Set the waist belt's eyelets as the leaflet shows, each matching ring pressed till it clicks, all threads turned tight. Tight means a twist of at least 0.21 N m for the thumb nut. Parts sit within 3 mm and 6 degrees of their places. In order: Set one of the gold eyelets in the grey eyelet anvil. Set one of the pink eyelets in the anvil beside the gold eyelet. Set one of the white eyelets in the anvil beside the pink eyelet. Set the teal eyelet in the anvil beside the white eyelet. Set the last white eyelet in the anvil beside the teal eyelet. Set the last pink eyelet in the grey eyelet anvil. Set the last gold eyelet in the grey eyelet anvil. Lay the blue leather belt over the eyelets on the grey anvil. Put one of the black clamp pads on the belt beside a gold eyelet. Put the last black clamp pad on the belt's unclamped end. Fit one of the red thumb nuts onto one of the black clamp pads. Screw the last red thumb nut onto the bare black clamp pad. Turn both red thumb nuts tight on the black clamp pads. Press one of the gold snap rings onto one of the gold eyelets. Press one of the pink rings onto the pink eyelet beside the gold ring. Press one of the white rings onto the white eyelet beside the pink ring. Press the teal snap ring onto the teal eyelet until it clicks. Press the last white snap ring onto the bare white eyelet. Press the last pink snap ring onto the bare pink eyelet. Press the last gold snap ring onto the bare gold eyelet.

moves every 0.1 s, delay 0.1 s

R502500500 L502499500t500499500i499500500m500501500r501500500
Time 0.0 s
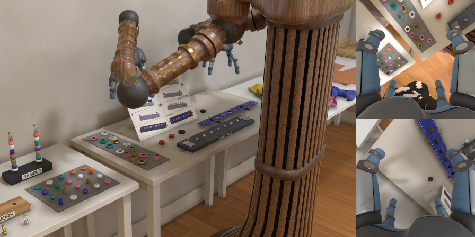C523 R560681885500600500441500420195t500390679i609500679m500609679r391500679e513619793 L450653706500600500559500580195t500610679i610500679m500390679r390500679e462625612

Rt500506500i494500500m500494500r506500500 Lt500494500i494500500m500506500r506500500
R501501499t500512500i489500500m500489500r511500500 L501500501t500488500i488500500m500512500r512500500
Rt500511500i489500500m500489500r511500500 L501501501t500489500i488500500m500512500r512500500
Rt500508500i489500500m500489500r511500500 Lt500492500i489500500m500511500r511500500
R502500500t500505500i489500500m500489500r511500500 Lt500495500i489500500m500511500r511500500
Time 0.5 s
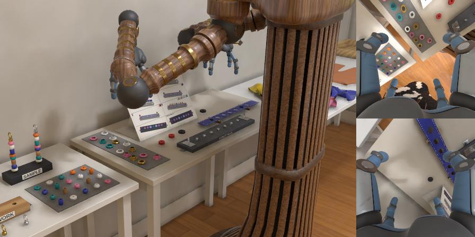C523 R560682885500600500441500420178t500401679i599500679m500599679r401500679e513620793 L450654706500600500559500580177t500598679i598500679m500402679r402500679e462625612

Rt500505500i489500500m500489500r511500500 Lt500495500i489500500m500511500r511500500
Rt500506500i489500500m500489500r511500500 Lt500494500i489500500m500511500r511500500
Rt500507500i489500500m500489500r511500500 Lt500493500i489500500m500511500r511500500
Rt500508500i489500500m500489500r511500500 L502499500t500492500i489500500m500511500r511500500
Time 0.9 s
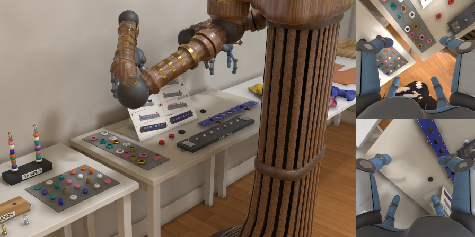C523 R560682885500600500441500420157t500409679i586500679m500586679r414500679e513620793 L450654706500600500559500580156t500591679i585500679m500415679r415500679e462625612

R503500500t500508500i489500500m500489500r511500500 L503498500t500491500i489500500m500511500r511500500
Rt500509500i489500500m500489500r511500500 Lt500491500i488500500m500512500r512500500
Rt500509500i489500500m500489500r511500500 L503499501t500491500i488500500m500512500r512500500
Rt500509500i488500500m500488500r512500500 Lt500491500i488500500m500512500r512500500
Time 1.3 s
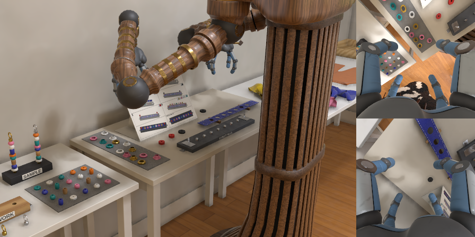C523 R560682885500600500441500420134t500419679i572500679m500572679r428500679e513620793 L450654706500600500559500580132t500580679i571500679m500429679r429500679e462625612

Rt500509500i489500500m500489500r511500500 Lt500491500i488500500m500512500r512500500
Rt500510500i495500500m500495500r505500500 Lt500489500i488500500m500512500r512500500
Rt500511500i496500500m500496500r504500500 Lt500488500i488500500m500512500r512500500
Lt500488500i487500500m500513500r513500500
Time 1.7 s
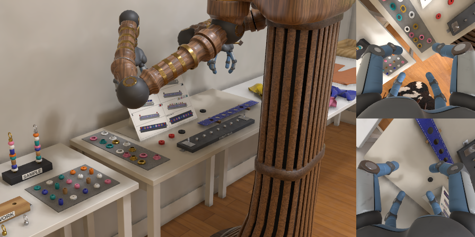C523 R560682885500600500441500420109t500431679i560500679m500560679r440500679e513620793 L451654706500600500559500580105t500568679i557500679m500443679r443500679e462625612

Rt500505499i488500498m500488498r512500498 Lt500487500i487500500m500513500r513500500 B499500500
Rt500503500i499500500m500499500r501500500 Lt500487500i487500500m500513500r513500500 B491500500
Rt500507499i494500499m500494499r506500499 Lt500487500i487500500m500513500r513500500 B477500500
R504498499t500503500i505500500m500505500r495500500 Lt500487500i487500500m500513500r513500500 B468500500
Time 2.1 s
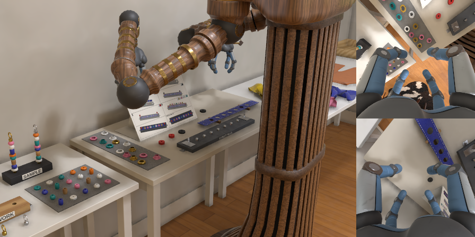C523 R560682884500600500441500419095t500439679i554500678m500554678r446500678e514620792 L451654706500600500559500580078t500554679i544500679m500457679r457500679e463625611

L507496496t500487499i487500499m500513499r513500499 B470500500
Lt500487499i493500499m500507499r507500499 B482500500
Rt500499500 Lt500487500i495500500m500505500r505500500
Lt500497500i498500499m500502499r502500499
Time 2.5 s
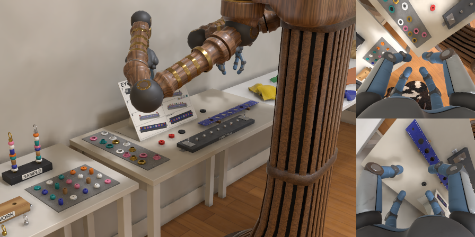C523 R573680875500600501441500420095t500443679i557500678m500557678r443500678e524620785 L463653697499600501559500580042t500535679i527500679m500473679r473500679e473625604

Lt500496497i488500495m500512495r512500495
Lt500497500i499500500m500501500r501500500
Lt500494498i494500497m500506497r506500497
Lt500489495i487500493m500513493r513500493
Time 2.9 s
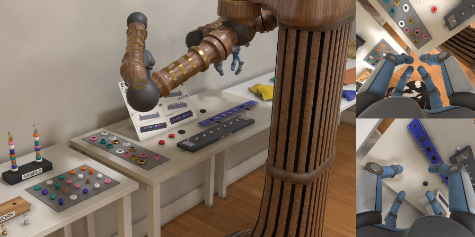C523 R569683878501600500441500419096t500442679i558500678m500558678r442500678e523620786 L459654700501600500560500580028t500527677i520500676m500480676r480500676e472625605

Lt500502501i504500502m500496502r496500502
Lt500503502i504500503m500496503r496500503
Lt500497499i496500498m500504498r504500498
Lt500502501i505500502m500495502r495500502
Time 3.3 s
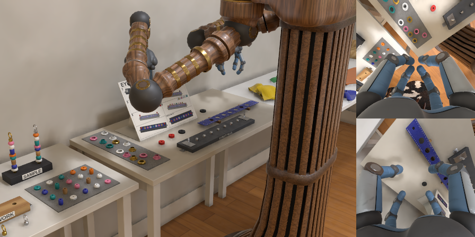C523 R571681877500600500441500420096t500442679i558500678m500558678r442500678e523620785 L461653698500600500559500580025t500525677i520500677m500480677r480500677e473625604

L502499500t500501502
hold
R504498500500499500500
R504499501500499499500
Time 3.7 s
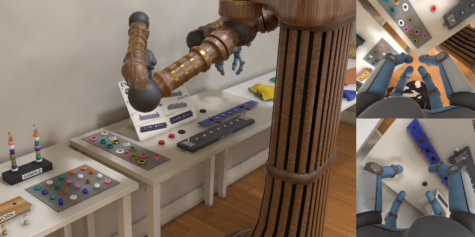C523 R570682877500600500441500420096t500442679i558500678m500558678r442500678e523620785 L461654699500600500559500580029t500525679i523500678m500477678r477500678e473625604

R503500502500499498500
R503500502500498497500
R504499502500498497500
R505498502500498497500
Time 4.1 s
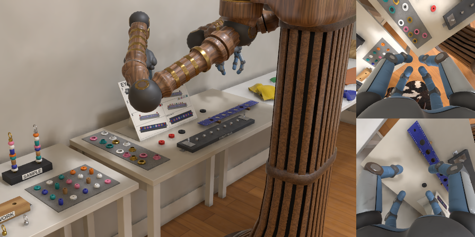C523 R571681878503600500443502418096t500442679i558500678m500558678r442500678e524621785 L461654699500600500559500580029t500525679i524500679m500476679r476500679e473625604

R506498503500497496500
R507498503500497495500e504510499
R507498504500497495500e504511499
R506498504500496495500e504510500
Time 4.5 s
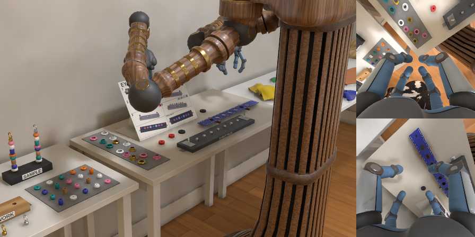C523 R574681879510600500446505416096t500442679i558500678m500558678r442500678e525623785 L461654699500600500559500580029t500525679i524500679m500476679r476500679e473625604

R507497504500495494500
R508497504500495493500
R508496505500495492500
R508496505499495492500e506512500
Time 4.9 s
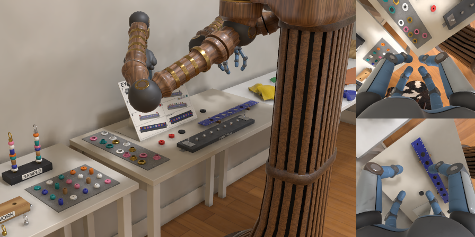C523 R576679881519598501453510412096t500442679i558500678m500558678r442500678e526627785 L461654699500600500559500580029t500525679i524500679m500476679r476500679e473625604

R508495506499495492500e506513500
R508495506500495491500e506513499
R508494506500494490500e506513498
R508493506499494489500e507514499
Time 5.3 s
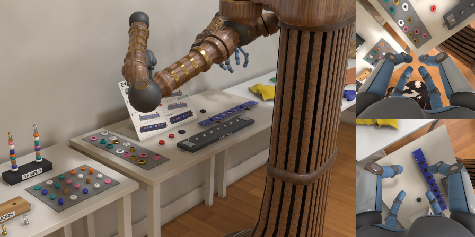C523 R580677883532595502461515409096t500442679i558500678m500558678r442500678e529633784 L461654699500600500559500580029t500525679i524500679m500476679r476500679e473625604

R508492506499494489500e508515499
R508492506500493488500e509515499
R507491507499493488500e509515498
R507490507499493487500e510516500
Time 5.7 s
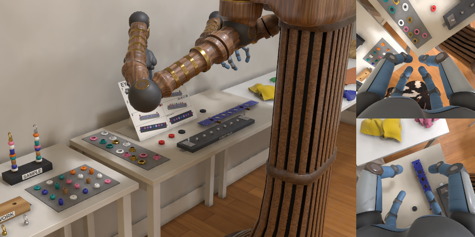C523 R583673886548588505474520405096t500442679i558500678m500558678r442500678e532639784 L461654699500600500559500580029t500525679i524500679m500476679r476500679e473625604

R506489507499493486500e510516499
R504488506499493486500e510516498
R504487506499493485500e511517498
R503487506499492484500e512517498
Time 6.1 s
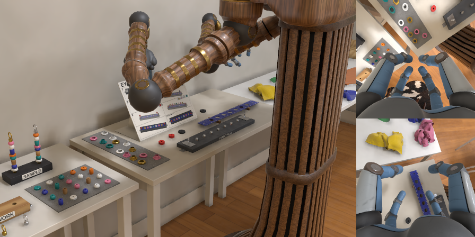C523 R586668889564576510489522403096t500442679i558500678m500558678r442500678e536646783 L461654699500600500559500580029t500525679i524500679m500476679r476500679e473625604

R501486506499492483500e513517498
R499485505499493483500e514518498
R497485505499493482500e515518499
R495485504499492481500e516518498
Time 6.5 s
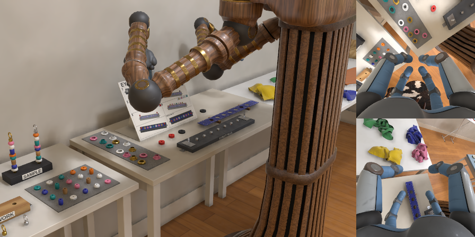C523 R586661892580558517506521402096t500442679i558500678m500558678r442500678e542654782 L461654699500600500559500580029t500525679i524500679m500476679r476500679e473625604

R493485503499492481500e516518497
R490485502500493480500e517518498
R487485501500493479500e518518498
R485486499499493479500e519518498
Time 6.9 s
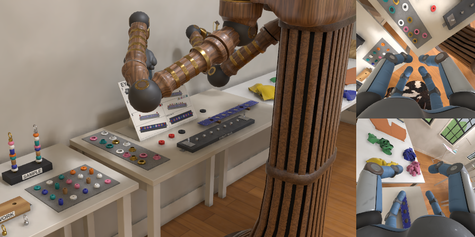C523 R582653893591532527523515404096t500442679i558500678m500558678r442500678e550662780 L461654699500600500559500580029t500525679i524500679m500476679r476500679e473625604

R483487497499493478500e520517497
R480489496500493477500e521517497
R477491494501493477500e521517497
R476492492502493477500e522517498
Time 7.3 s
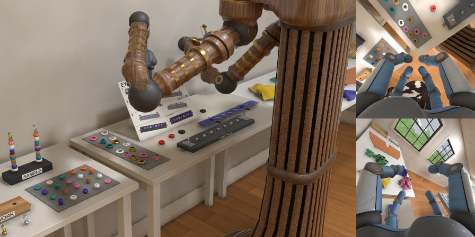C523 R573646893593501537537503407096t500442679i558500678m500558678r442500678e559670779 L461654699500600500559500580029t500525679i524500679m500476679r476500679e473625604

R475494489502494476500e524516498
R477496487504495475500e525516498
R479497486505495475500e525515499
R500501501500500500500 B500500500
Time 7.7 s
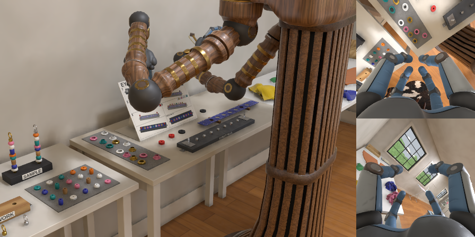C523 R563640888584468544544494410096t500442679i558500678m500558678r442500678e569677777 L461653699500600500560500580029t500525679i524500679m500476679r476500679e472625605

L498500502
hold
hold
L504497499
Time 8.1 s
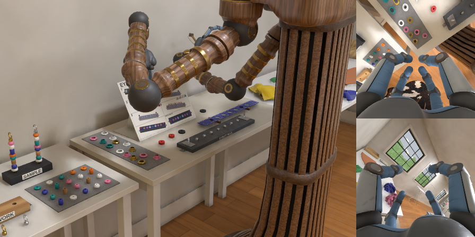C523 R562640888584468544544493411096t500442679i558500678m500558678r442500678e568677777 L461654699500600500560500580029t500525679i524500679m500476679r476500679e472625605

R505499500
R505495504500499500500 L502502502501504501500
R507490509500497500500 L499508505503510501500
R512484514500495500500 L498514508505516502500
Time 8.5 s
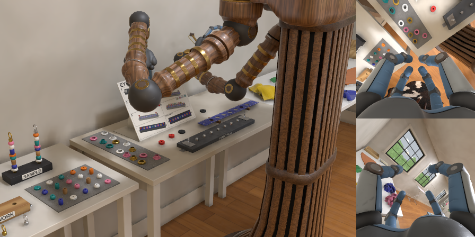C523 R563639889584468544545493411096t500442679i558500678m500558678r442500678e569678777 L461654699500600501562500579029t500525679i524500679m500476679r476500679e473626605

R517480518501493500500 L497519510507522503500
R521482517501492499500 L498521511508525504500
R523486513501492499500 L498520511508525506500
R525490511501492499500 L497519512508525507500
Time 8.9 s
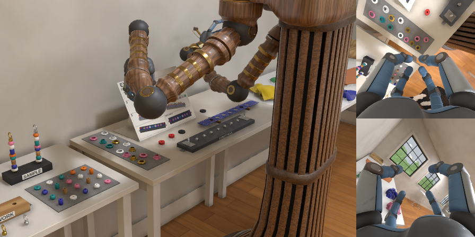C523 R569632896579467552553494415096t500442679i558500678m500558678r442500678e573680778 L459662704498599510583496555029t500525679i524500679m500476679r476500679e478631602

R525492509501492498500 L497518512508526507500e522527499
R524493508501492498500 L497518511508525508500e525532501
R523493507501492498500 L497518511507525509500e521521497
R523492506501492498500 L497517511507525510500e523525501
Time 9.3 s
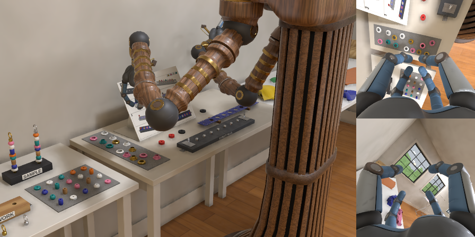C523 R579628901572465560562494422096t500442679i558500678m500558678r442500678e584685776 L457671710495597524598501519029t500525679i525500679m500476679r476500679e488641600

R523492505502492498500 L497516510507524510500e526527502
R522492505502492498500 L497515510507524511500
R522491504502492498500 L497514510506524512500e519512496
R522491503502492498500 L497515510506523513500e524521503
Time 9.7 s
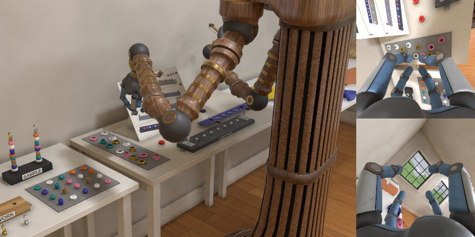C523 R588624903563462568571494430096t500442679i558500678m500558678r442500678e597690775 L455679715492593537597516482029t500525679i525500679m500476679r476500679e498650599

R521491503502493498500 L497514510506523514500e523518501
R521491503503493497500 L497512510506522515500
R521490502503493497500 L497512509505522515500
R522490501503493498500 L498512508505522516500
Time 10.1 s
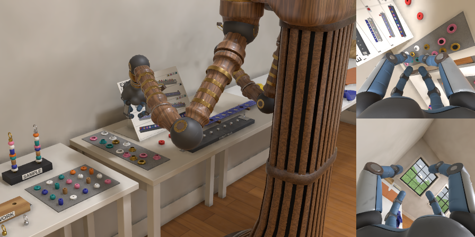C523 R597619905553457573579493439096t500442679i558500678m500558678r442500678e611693774 L452685720488587549579538452029t500525679i525500679m500476679r476500679e507656598

R521490500503493498500 L498511508505521516500
R518491499502494497500 L499509506504517514500
R514493499502496498500 L500506504503513511500
R508496499501498499500 L499503502502507507500
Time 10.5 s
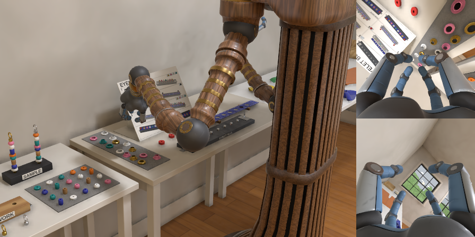C523 R605615905544452576584492447096t500442679i558500678m500558678r442500678e624694772 L451690724486580559550557435029t500525679i525500679m500476679r476500679e512655594

R503499500 L500501501
hold
hold
hold
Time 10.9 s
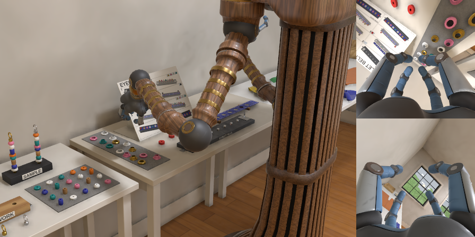C523 R606614905542451577585492448096t500442679i558500678m500558678r442500678e627694772 L450691724485578561542561433029t500525679i525500679m500476679r476500679e513655593

hold
R501499500501499500500
R500499500
R499499500
R497498501500499500500 L501499500500501500500
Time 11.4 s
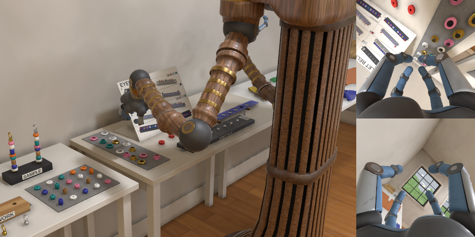C523 R606614905541451577586492449096t500442679i558500678m500558678r442500678e627694772 L451691724485578561542561433029t500525679i525500679m500476679r476500679e513655593

R495497501500498500500
R495497500501498500500
R494496500501497500500
R493496501501497499500
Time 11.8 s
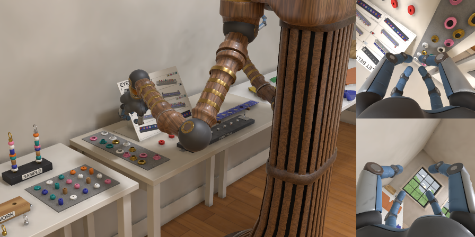C523 R603613905540450577587493451096t500442679i558500678m500558678r442500678e626694772 L451691724485578561542561433029t500525679i525500679m500476679r476500679e513655593

R491495501501497499500
R490495501501496500500
R489494501501496500500
R488493501502496499500
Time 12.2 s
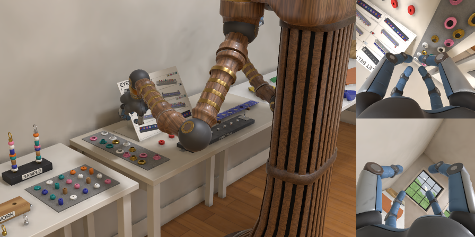C523 R599610906535449578589493455096t500442679i558500678m500558678r442500678e624694772 L451691724485578561542561433029t500525679i525500679m500476679r476500679e513655593

R486492501502495499500
R486491501502495499500
R485490501502495499500
R484489501502494498500
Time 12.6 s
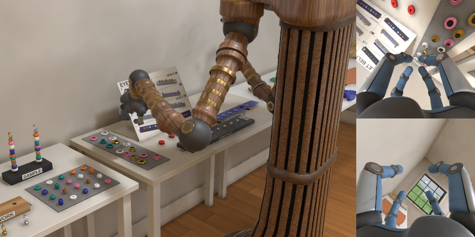C523 R592607906529446579592493461096t500442679i558500678m500558678r442500678e620694773 L451691724485578561542561433029t500525679i525500679m500476679r476500679e513655593

R483488501503494498500e494499504
R482487500503494499500e494499506
R478485500503493498500
R475482500504492498500
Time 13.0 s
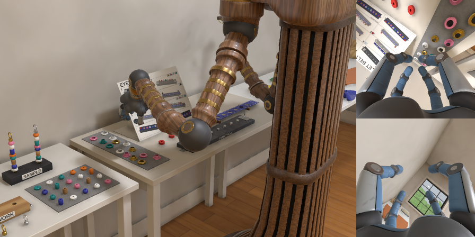C523 R584602906522443579594492468096t500442679i558500678m500558678r442500678e617693774 L451691724485578561542561433029t500525679i525500679m500476679r476500679e513655593

R477482499504492498500
R478483498504492497500
R478482497504492497500e493498508
R477481497504492497500e494498510
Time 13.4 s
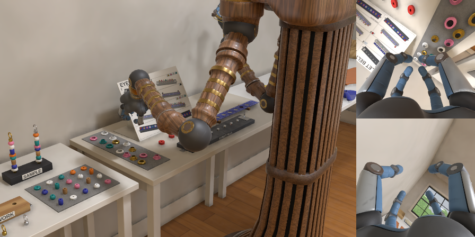C523 R572594906511438578597490479096t500442679i558500678m500558678r442500678e612693777 L450691724485578561542561433029t500525679i525500679m500476679r476500679e513655593

R478480497505492497500e493497511
R476479496505492496500e492497511
R475479495505492496500e492497511
R475478493505491496500e493497512
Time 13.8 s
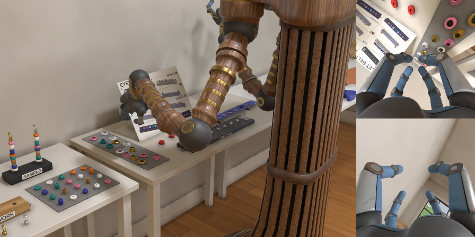C523 R562586905500433574598487488096t500442679i558500678m500558678r442500678e609692781 L451691724485578561542561433029t500525679i525500679m500476679r476500679e513655593

R475478493505491495500e494496513
R475478492506492494500e494496514
R474478491506492494500e494496515
R474479490506491493500e496496515
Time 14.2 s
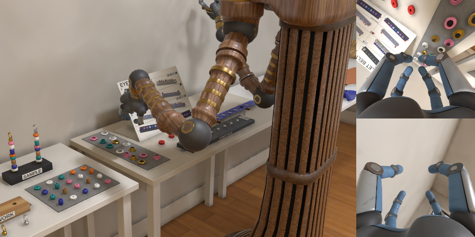C523 R547575901485427567598480500096t500442679i558500678m500558678r442500678e606690787 L451691724485578561542561433029t500525679i525500679m500476679r476500679e513655593

R474479489506491493500e497495516
R474481488506491492500e499495517
R474483487506491491500
R474485487506492491500
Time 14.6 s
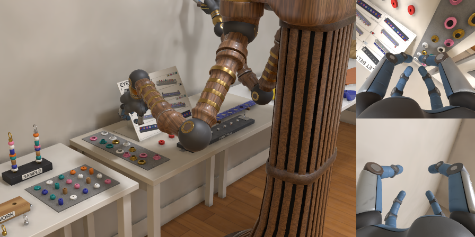C523 R534566896468424557594469511096t500442679i558500678m500558678r442500678e604688794 L451691724485578561542561433029t500525679i525500679m500476679r476500679e513655593

R474487486506492490500
R474489486506492489500e506494523
R474492485506492489500e509493525
R476496486506493488500e509493522
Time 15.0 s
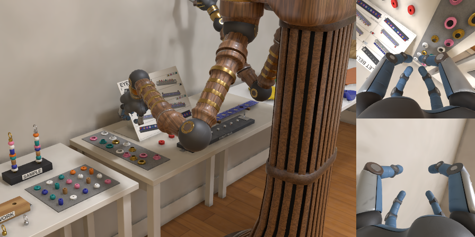C523 R522562890453425547588456518096t500442679i558500678m500558678r442500678e605686801 L451691724485578561542561433029t500525679i525500679m500476679r476500679e513655593

R476500485506493487500e509493521
R476504486505493486500e510493522
R477508487505493485500e512492522
R478512489505494485500e513491521
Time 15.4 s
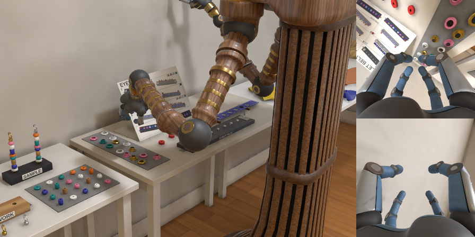C523 R507562883433434534574437522096t500442679i558500678m500558678r442500678e608683810 L451691724485578561542561433029t500525679i525500679m500476679r476500679e513655593

R479517490505495484500e514491521
R481521492506497482500e516491522
R482524495509500480500e517489525
R483526499513504478500e519485528
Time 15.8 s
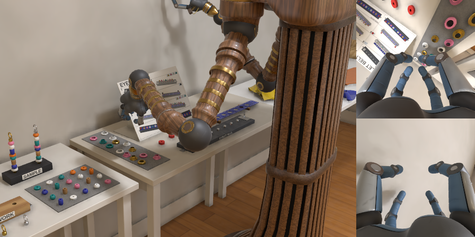C523 R496570878417450524555419521096t500442679i558500678m500558678r442500678e615680818 L451691724485578561542561433029t500525679i525500679m500476679r476500679e513655593

R485528505517508475500e521481532
R489527509521511475500e521478534
R493522509523511476500e521476534
R496515506523511479500e519474533
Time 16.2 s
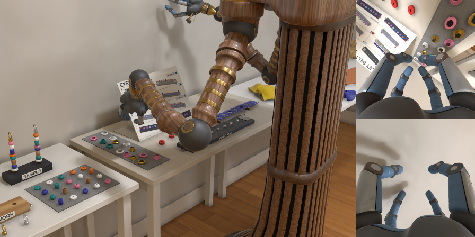C523 R489584880407476526523403493096t500442679i558500678m500558678r442500678e624672831 L451691724485578561542561433029t500525679i525500679m500476679r476500679e513655593

R498509503522510482500e518473531
R499506501522509483500e516472529
R501505501522508484500e516471527
R504506502522508486500e518471525
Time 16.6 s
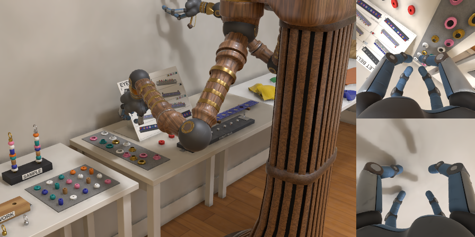C523 R487590882407492536491410457096t500442679i558500678m500558678r442500678e632661843 L451691724485578561542561433029t500525679i525500679m500476679r476500679e513655593

R506506504522509486500e519471523
R508506504522509487500e518470521
R510506504521508487500e519470520
R513506506520508488500e519470518
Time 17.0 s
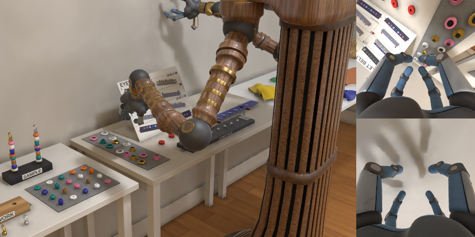C523 R489593884412497547466434433096t500442679i558500678m500558678r442500678e640649853 L451691724485578561542561433029t500525679i525500679m500476679r476500679e513655593

R514505507521508488500e519469516
R516505506521508489500e519469514
R518505506520508489500e519470513
R519504506519507489500e519470511
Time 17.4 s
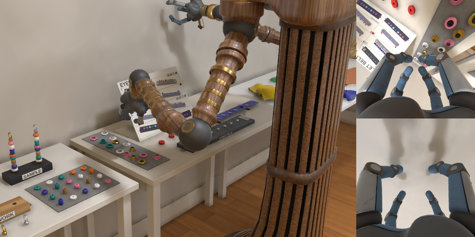C523 R495596888418496557448467422096t500442679i558500678m500558678r442500678e650636860 L451691724485578561542561433029t500525679i525500679m500476679r476500679e513655593

R520504505519507490500e519469509
R521504504519507491500e518470508
R521503503518506491500e517472506
R522502503517506492500e518471505
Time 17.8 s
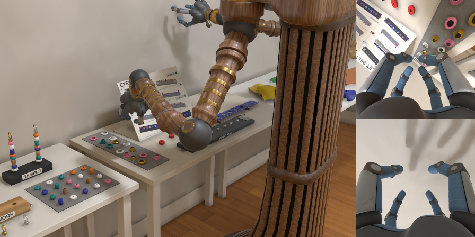C523 R503598890423491563437496422096t500442679i558500678m500558678r442500678e659623864 L451691725485578561542561433029t500525679i525500679m500476679r476500679e513655593

R522502502517505492500e518470504
R523503501517505492500e517473502
R523502500516504493500e516473501
R523502499515504493500e515474500
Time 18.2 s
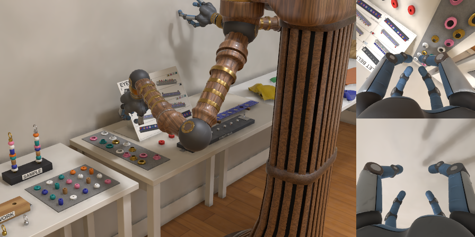C523 R514599891427482566432528432096t500442679i558500678m500558678r442500678e668610865 L451691725485578561542561433029t500525679i525500679m500476679r476500679e513655593

R522502498514503493500e514474499
R521502498513503494500e513475499
R520502498511502495500e511477498
R518501498509501495500e509476498
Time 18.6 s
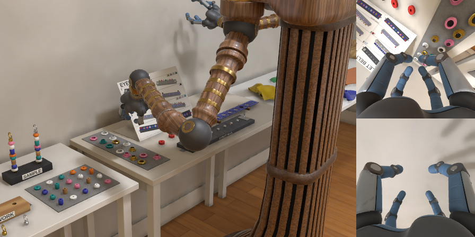C523 R523600891428476565433547443096t500442679i558500678m500558678r442500678e675598864 L451691725485578561542561433029t500525679i525500679m500476679r476500679e513655593

R515500499507501496500e508477499
R512500500504500496500e504476499
R509499501e504476500
R507499502499499498500e502480499 Le498498500
